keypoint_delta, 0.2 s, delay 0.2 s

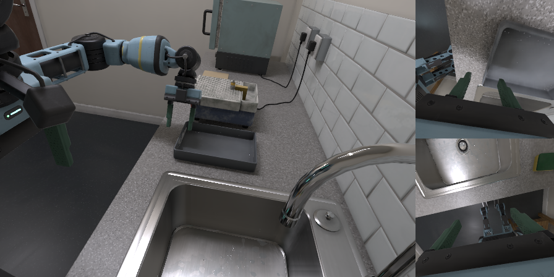R -187 224 189, 0 100 0, -15 0 -99, 110. L -53 407 650, -7 90 -42, 99 1 -15, 59. Camera 485, 6 57 82, 100 -10 0

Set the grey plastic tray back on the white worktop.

L479440503549500492449499507
